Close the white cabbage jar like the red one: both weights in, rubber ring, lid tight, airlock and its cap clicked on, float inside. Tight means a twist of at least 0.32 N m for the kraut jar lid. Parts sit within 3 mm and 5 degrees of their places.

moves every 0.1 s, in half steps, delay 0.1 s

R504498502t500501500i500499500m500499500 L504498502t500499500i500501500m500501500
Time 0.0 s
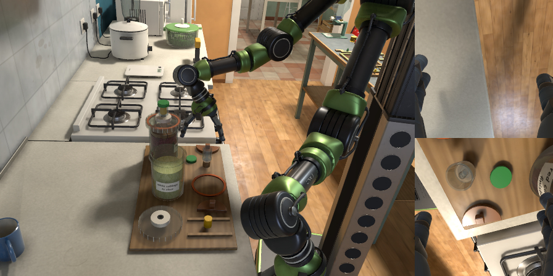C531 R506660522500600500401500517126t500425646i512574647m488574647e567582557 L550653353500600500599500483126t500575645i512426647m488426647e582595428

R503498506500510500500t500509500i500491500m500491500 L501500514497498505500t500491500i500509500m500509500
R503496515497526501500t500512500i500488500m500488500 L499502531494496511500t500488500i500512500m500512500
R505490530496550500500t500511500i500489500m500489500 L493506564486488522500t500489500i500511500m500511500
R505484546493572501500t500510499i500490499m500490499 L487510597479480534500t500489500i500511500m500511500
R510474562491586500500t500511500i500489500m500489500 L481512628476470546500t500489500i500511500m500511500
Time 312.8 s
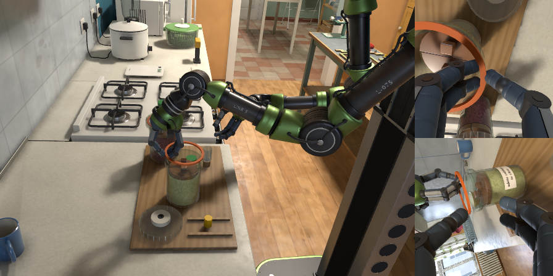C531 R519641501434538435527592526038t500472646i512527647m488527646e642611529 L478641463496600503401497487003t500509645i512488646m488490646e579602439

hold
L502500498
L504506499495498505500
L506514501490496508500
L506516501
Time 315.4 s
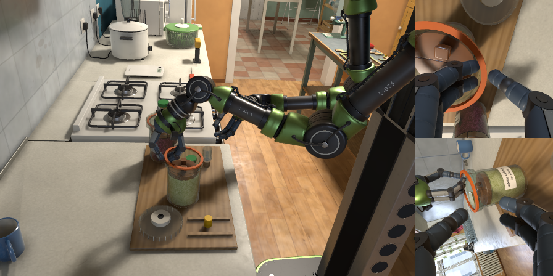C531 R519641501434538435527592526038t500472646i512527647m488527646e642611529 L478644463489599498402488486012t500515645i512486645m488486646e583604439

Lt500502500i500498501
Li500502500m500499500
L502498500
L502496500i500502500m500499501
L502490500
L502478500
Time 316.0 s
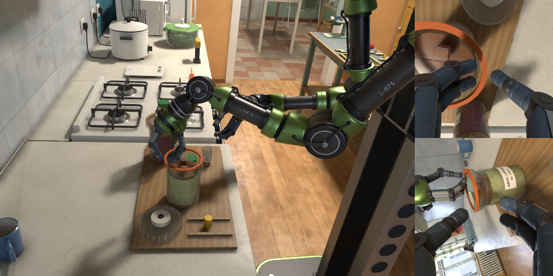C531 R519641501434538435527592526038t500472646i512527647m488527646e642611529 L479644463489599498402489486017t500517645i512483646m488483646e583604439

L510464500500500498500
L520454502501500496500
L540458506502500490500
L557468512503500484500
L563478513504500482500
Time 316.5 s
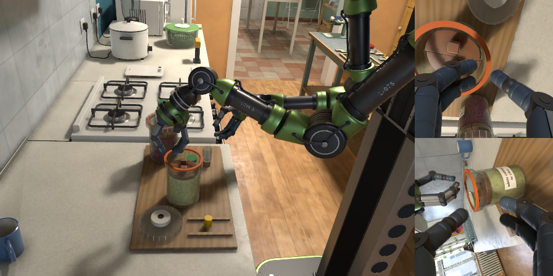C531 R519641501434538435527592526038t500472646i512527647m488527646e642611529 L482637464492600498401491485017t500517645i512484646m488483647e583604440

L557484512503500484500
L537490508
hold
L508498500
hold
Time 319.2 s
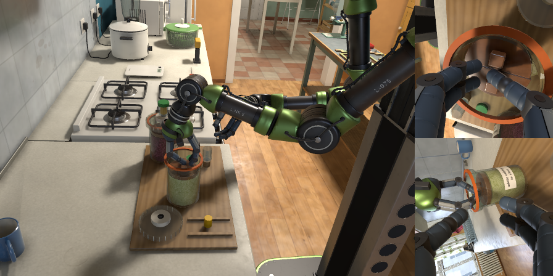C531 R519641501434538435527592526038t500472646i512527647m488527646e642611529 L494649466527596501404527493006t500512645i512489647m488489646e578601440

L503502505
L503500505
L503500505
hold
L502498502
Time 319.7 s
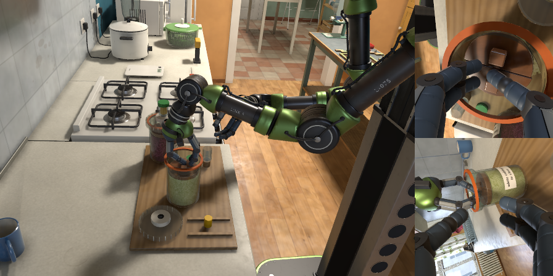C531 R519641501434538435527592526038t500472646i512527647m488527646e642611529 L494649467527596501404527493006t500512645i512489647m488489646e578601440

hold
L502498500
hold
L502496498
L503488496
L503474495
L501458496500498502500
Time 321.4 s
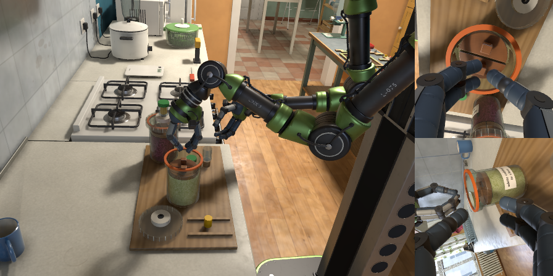C531 R519641501434538435527592526038t500472646i512527647m488527646e642611529 L492636465500600500402500479006t500512645i512489647m488489646e586606440

R500502488514500511500t500496500i500504500m500504500 L498496479502496498500t500504500i500496499m500496500
R499508473528498524500t500488500i500512500m500513500 L491496455503492496500t500512500i500487499m500487500
R495516454549496541500t500480500i500520500m500520500 L479496414506484493500t500520500i500479500m500480500
R492524439563494552500t500475500i500525500m500525500 L467502381508476491500t500525500i500474500m500475500
R490534431574494560500t500473500i500527500m500527500 L460520357510466490500t500520500i500479500m500479500
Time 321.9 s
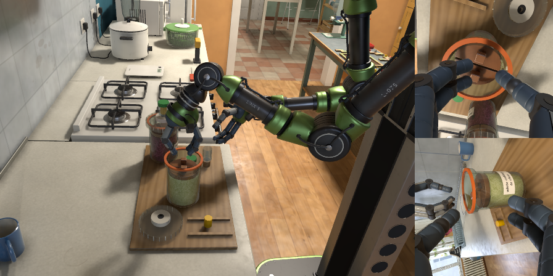C531 R518642497430539441515590542066t500457646i512541647m488541647e642611531 L490635458502600502403502474035t500527646i512475647m488475647e585605438

R488540428577494565500t500478499i500523499m500523499 L455542350508454489500m500487500
R488544430578494567500t500486499m500515499 L453576368506440493500
R489548433578494567500 L456608395500428498500
R488548436579494565500m500502500 L464628438493418503500t500501500
R486548438579494565500i500501500 L473632474489416506500
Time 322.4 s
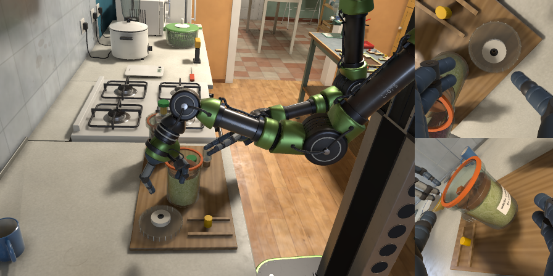C531 R515651484415532458480555581119t500431646i512567646m488568646e638612539 L481648432506599508419510442067t500542646i512458646m488459647e578602430

R482548439577496561500 L485608505484428507500
R472546439570496555500 L496578522484446509500
R452538447549498539500 L502542523487468505500
R431526455528498522500
R422516462
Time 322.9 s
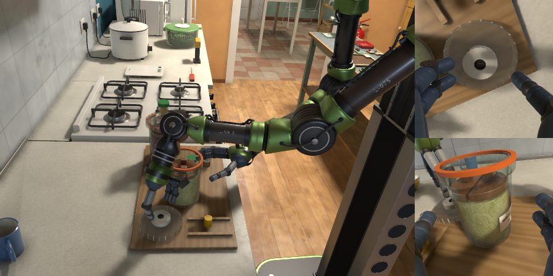C531 R508660473407516467467503594120t500431645i512568646m488568646e628614541 L478666433500600501449501414067t500543646i512458646m488458647e572598433

R423512468
R434510474
R449508481
R467504489
R485502495
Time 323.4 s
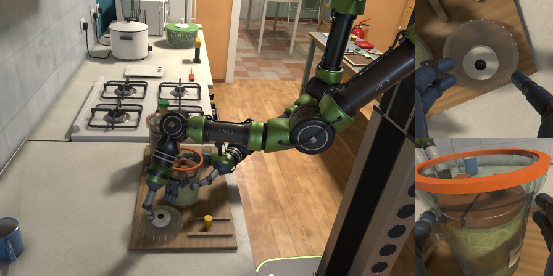C531 R495662467407515467467500594120t500431645i512568646m488568646e613616534 L478666433500600500450500413067t500543646i512458646m488458647e571597434

hold
hold
hold
L499522504
L498544508
L498560508500498500500
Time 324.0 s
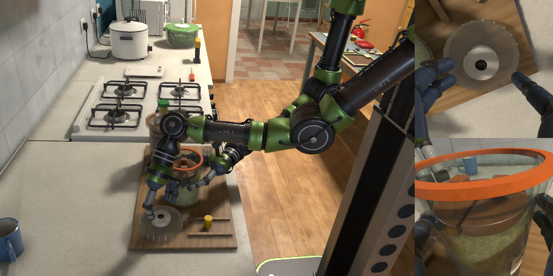C531 R493663467407516467467500594120t500431645i512568646m488568646e610616533 L478667433500600500450500413067t500543646i512458646m488458647e571597434

L501560506
L501542504
hold
L502506500502500502500
hold
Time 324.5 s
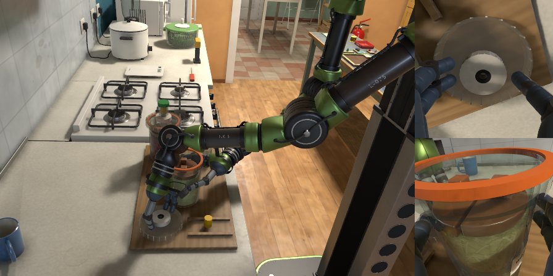C531 R493663467407516467467500594120t500431645i512568646m488568646e610616533 L477677434500600500451500413067t500543646i512458646m488458647e567594435

hold
hold
Lt500496500i500504500m500504500
Lt500495500i500505500m500505500
hold
Lt500495500i500505500m500505500
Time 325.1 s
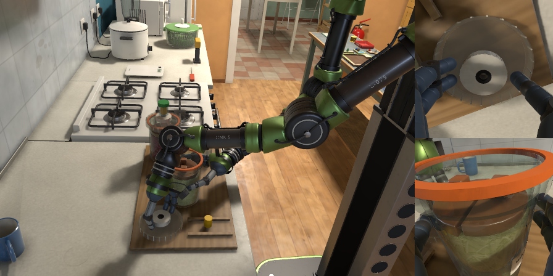C531 R493663467407516467467500594120t500431645i512568646m488568646e610616533 L477677434500600500451500413063t500540646i512460646m488460647e567595435

Lt500495500i500505500m500505500
Lt500495500i500505500m500505500
Lt500495500i500505500m500505500
Lt500495500i500505500m500505500
Lt500499500i500499500m500505500
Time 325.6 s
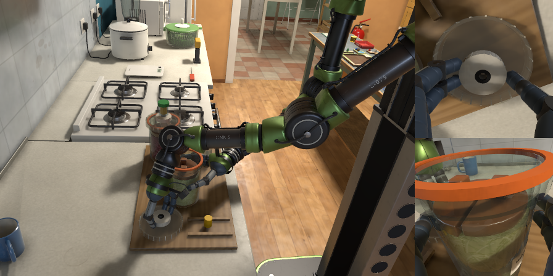C531 R493663467407516467467500594120t500431645i512568646m488568646e610616533 L477677434500600500451500413050t500534646i512467647m488467647e567595435

Lt500496499i500502499m500502499
Lt500490498i500507499m500507499
Lt500483496i500513498m500511498
L502496498t500483495i500514497m500513497
L502482498t500483495m500514497
L502464500i500514497
L502450500t500484496
L504448501
L504460501
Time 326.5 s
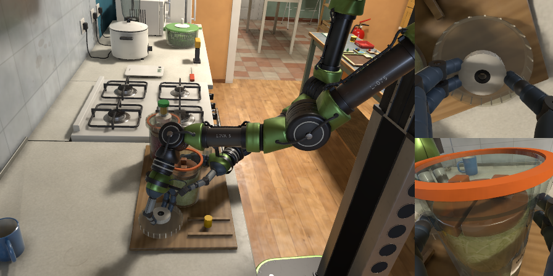C531 R493663467407516467467500594120t500431645i512568646m488568646e611616533 L477673434500600500451500413047t500532645i512467646m488468646e569596435

hold
hold
hold
hold
L498480489500494500500
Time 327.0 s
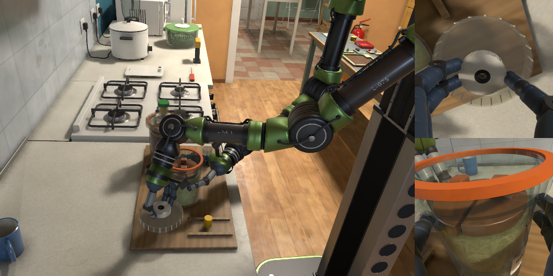C531 R493663467407516467467500594120t500431645i512568646m488568646e611616533 L477669434500600500451500413047t500532645i512467646m488468646e570597435

L492458480500488500500
L487418473500480500500
L487384473500474498500
L491354482502470498500
L500342498502470498500
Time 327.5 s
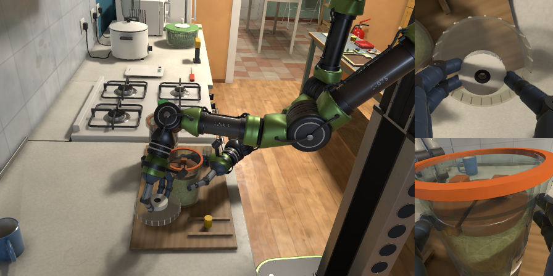C531 R493663467407516467467500594120t500431645i512568646m488568646e611616533 L475656431500600501460500408047t500532645i512467646m488468646e568595434

L518350534502472498500
L536372573502474498500
L555418611500478498500
L569462634500484498500
R502498500 L573498643498488498500
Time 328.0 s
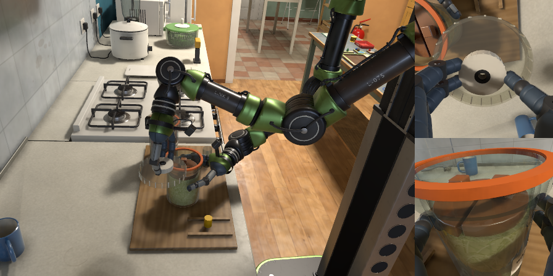C531 R493663467407516467467500594120t500431645i512568646m488568646e611616533 L480631441500600502478502403047t500532645i512467646m488468646e566593437

L570518637500490498500
L557522612
L541518580
L525512546500498500500
hold
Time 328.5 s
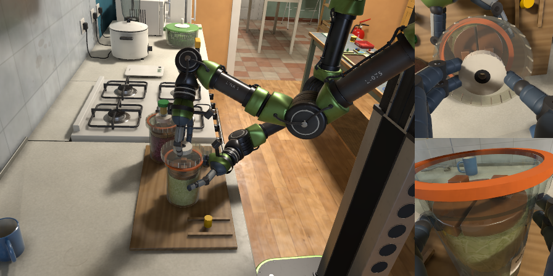C531 R493663467407516467467500594120t500431645i512568646m488568646e610616533 L491634464500600502483502401047t500532645i512467646m488468646e572595447

hold
hold
hold
L496506499500500492500
L488512500499500484500
L488516500499500484500
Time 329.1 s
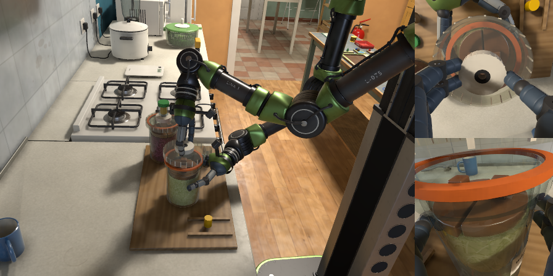C531 R493663467407516467467500594120t500431645i512568646m488568646e610616533 L492636466502600501483502401047t500532645i512467646m488468646e572595448

L492514500
L500510500
L506506499
L511502498500500502500
L511500498499500504500
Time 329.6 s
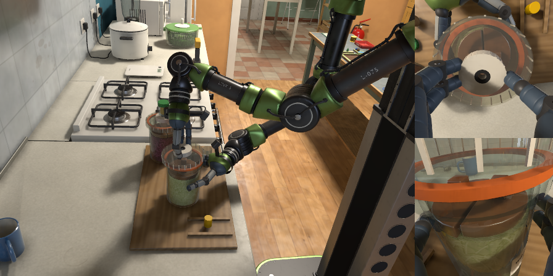C531 R493663467407516467467500594120t500431645i512568646m488568646e610616533 L490638466508600501483502401047t500532645i512467646m488468646e568591449

L511502498502500511500
L509504498503500515500
L509508498503500515500
L507510497
L504510499
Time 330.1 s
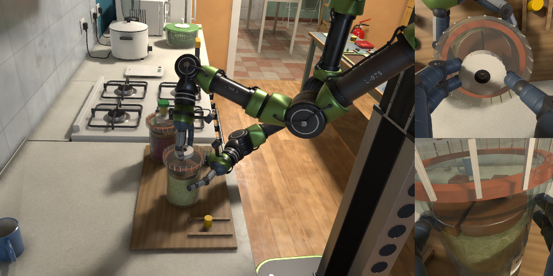C531 R493663467407516467467500594120t500431645i512568646m488568646e610616533 L492639466501600502483502401047t500532645i512467646m488468646e572595448

L502510498
L502508500
L502504498
hold
hold
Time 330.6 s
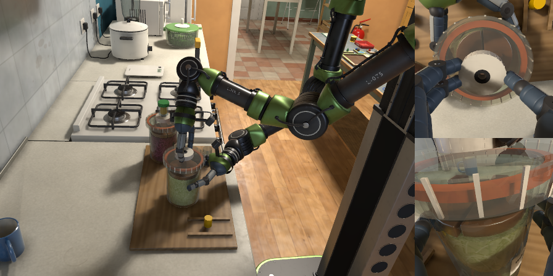C531 R493663467407516467467500594120t500431645i512568646m488568646e610616533 L492641466500600502483502401047t500532645i512467646m488468647e573596448

Rt500505500i500494500m500494500 L502500498500502500500t500479494i500519495m500519495
Lt500478494i500521495m500520495
Rt500505500i500494500m500495500 L502500498500504500500t500477494
Rt500505500i500495500m500495500 L502500498502506500500
Rt500505500i500495500m500495500 L502500498502506500500
Rt500505500i500494500m500495500 L502500498502508500500
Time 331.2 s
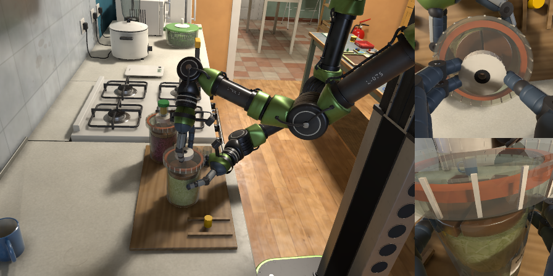C531 R493663467407516467467500594107t500437646i512561646m488561647e610616533 L492641466500600501482501402047t500532645i512467646m488468646e574596448

Rt500499500i500494500m500495500 L502500498500518500500
Rt500505501i500496501m500496501 L502500498500534500500
Rt500516502i500490502m500489502 L502500500502560500500
Rt500527501i500483501m500482501 L502502500502582500500
Rt500529500i500480501m500479501 L502502500502602500500
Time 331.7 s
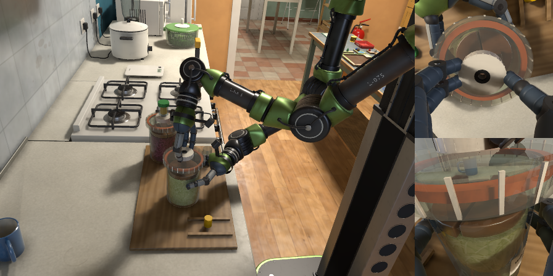C531 R493663467407516467467500594101t500439645i512557647m488558647e610616533 L492641466500600501466501406047t500532645i512467646m488468646e576598447

Ri500479500m500478500 L502502500500612500500
L502502500500618500500
L502502500500618500500
L502502500502612500500
L502502500502600500500
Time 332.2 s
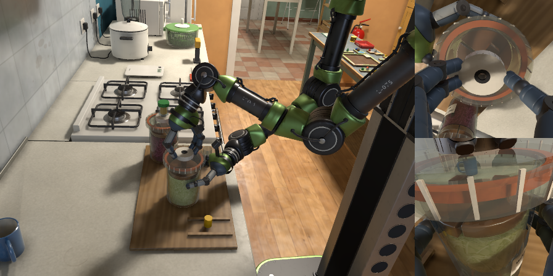C531 R493663467407516467467500594099t500441645i512557647m488557647e610616533 L491641466502600501412502453047t500532645i512467646m488468646e584604442

L502500498502574500500
L502500498502548500500
L502500498502526500500
hold
hold
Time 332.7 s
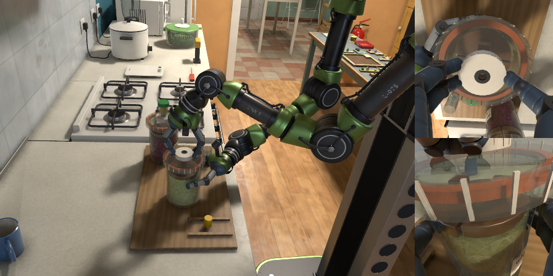C531 R493663467407516467467500594099t500440645i512557647m488557647e610616533 L491641466501600500400501500047t500532645i512467646m488468646e588606438

hold
hold
L502498498500498500500t500483496i500516496m500515496
L505496497500494502500t500494499i500506499m500505499
L505494497500482502500t500501500i500499500m500499500
L505492497500466502500t500502500i500498500m500498500
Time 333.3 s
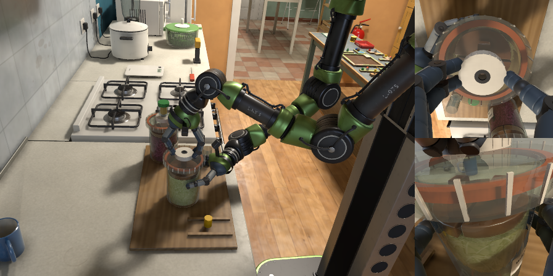C531 R493663467407516467467500594099t500440645i512557647m488557647e610616533 L492641466501600501400501501048t500532645i512467646m488468646e588607438

L503492496500440500500t500502500i500496500m500497500
L502494498500416500500t500503500i500495500m500496500
L502496498498396500500t500505500m500495500
L502498500498386500500
L502498500498380500500
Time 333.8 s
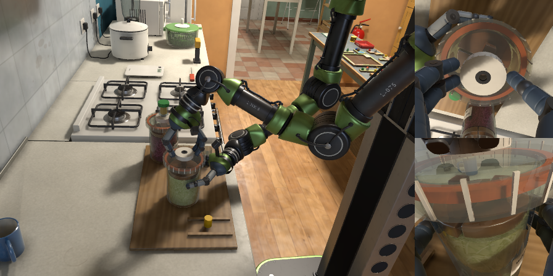C531 R493663467407516467467500594099t500441645i512557646m488557647e610616533 L492641466501600501408501461057t500537645i512462646m488463647e586605441

L502498500498380502500m500499500
L502496500498386502500
L502496498498398502500
L502496498498424500500
L502498498500452500500
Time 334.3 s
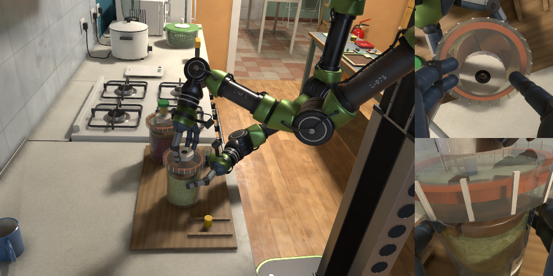C531 R493663467407516467467500594099t500441645i512557646m488557647e610616533 L492641466500600501463501407061t500540645i512462646m488461647e577599447

L502498498500476500500
hold
L502498498500496500500
hold
L502498500
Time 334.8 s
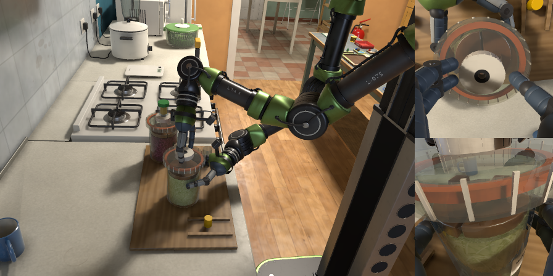C531 R493663467407516467467500594099t500441645i512557646m488557647e610616533 L492640466500600500483500401061t500540645i512462646m488461647e573596448

L502498500
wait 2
L502500500500502500500t500495500i500505500m500505500
L504502501500504500500
L504502501500506500500i500505500m500505500
Lt500495500i500505500m500505500
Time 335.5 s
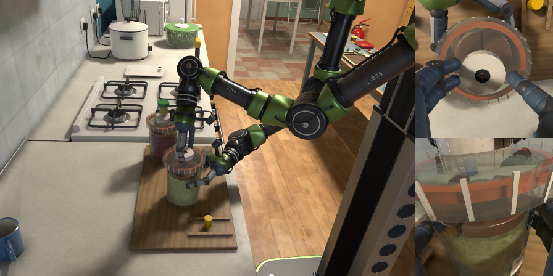C531 R493663467407516467467500594099t500441645i512557646m488557647e610616533 L492641466500600500483500402054t500536645i512465646m488465647e573596448

L502498500500506500500t500495500i500505500m500505500
L502498498500508500500t500499500i500500501m500499500
L502498498500518500500t500495499i500504499m500504499
L502500498500534500500t500489497i500509498m500509498
L502500500500558500500t500484496i500514497m500514497
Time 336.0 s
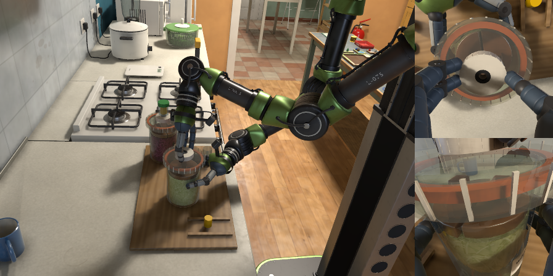C531 R493663467407516467467500594099t500441645i512557646m488557647e610616533 L492641466500600500476500403049t500533645i512467647m488466647e574597448

L502500500500582502500
L502498500500602502500t500484496i500514497m500514497
L502498500500612502500i500513497
L502498500500618502500
L502498500500618502500m500513498
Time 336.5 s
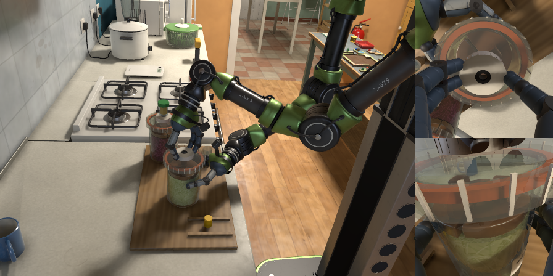C531 R493663467407516467467500594099t500441645i512557646m488557646e610616533 L492641466501600500426501433047t500532645i512468646m488468646e581602445

L502498500500610502500
L502498500500598502500
L502498500502574502500
L502498500502548502500
hold
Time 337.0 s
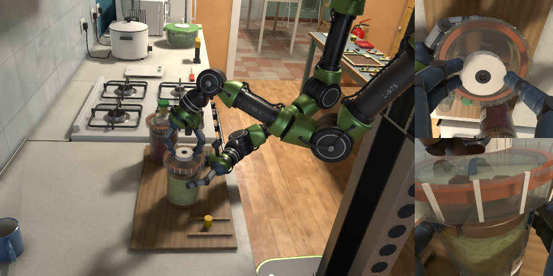C531 R493663467407516467467500594099t500441645i512557646m488557646e610616533 L492641466500600500400500494047t500532645i512468646m488468646e588606439

L502498500500510500500
L502498500500504500500
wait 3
Lt500492499i500507499m500507499
L504496499500496500500t500499500i500501500m500501500
L502496498500482500500t500501500i500499500m500499500
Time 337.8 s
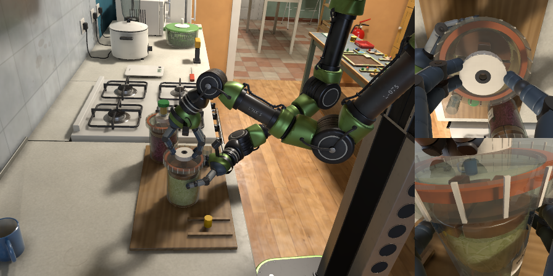C531 R493663467407516467467500594099t500441645i512557646m488557646e610616533 L492641466500600500400500501047t500532645i512468646m488468646e588607438

L502494498500466500500t500502500i500497500m500497500
L502494498500440500500t500503500i500496500m500496500
L504496499500416500500t500505500i500494500m500495500
L504498501498396500500
L502498500498386502500
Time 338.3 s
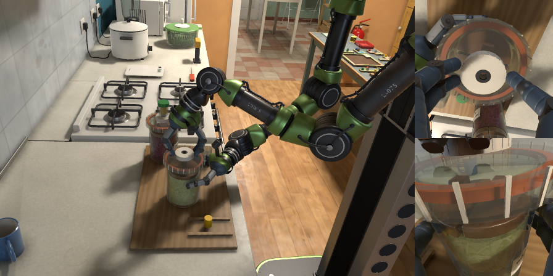C531 R493663467407516467467500594099t500441645i512557646m488557646e610616533 L492641466501600501403501475056t500537645i512464647m488463647e587606440

L500498500498380502500i500499500
L500498498498380502500
L502496498498386502500
L502496498498400502500
L502496498498426502500t500501501
